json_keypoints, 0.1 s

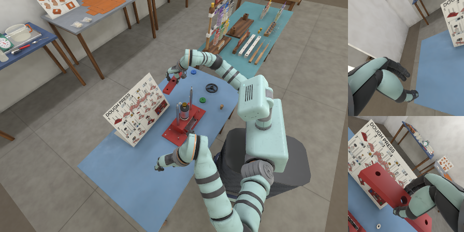R 608 -185 344, -1 1 -100, 98 -22 -1, 34, tips 12 15 105, 16 61 105, 3 61 106. L 501 304 382, 0 1 -100, -93 -37 0, 33, tips 12 -17 104, 17 -62 105, 4 -62 105. Base. Camera 403 475 1019, 17 -53 -83, -97 -25 -5
{"right": {"points": [608.9, -186.0, 463.8, 582.1, -179.0, 344.0, 634.6, -190.7, 343.6], "thumb": [12.1, 14.9, 104.6], "index": [16.5, 61.1, 105.3], "middle": [3.2, 61.5, 105.6]}, "left": {"points": [501.5, 303.8, 502.5, 476.8, 294.5, 382.4, 526.0, 314.4, 382.5], "thumb": [12.2, -16.6, 104.3], "index": [17.4, -62.4, 105.3], "middle": [3.5, -62.3, 105.1]}, "base": [0.0, 0.0, 0.000]}

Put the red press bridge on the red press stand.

{"right": {"points": [603.1, -179.8, 468.3, 584.4, -175.5, 348.3, 622.3, -183.9, 348.4], "thumb": [14.6, 48.8, 92.6], "index": [16.6, 38.7, 98.4], "middle": [3.7, 48.3, 101.3]}, "left": {"points": [495.8, 309.6, 503.5, 471.5, 299.7, 383.4, 521.0, 319.6, 383.6], "thumb": [12.4, -16.5, 104.4], "index": [17.4, -62.6, 105.4], "middle": [3.6, -63.1, 104.9]}, "base": [-22.5, 41.9, -0.066]}
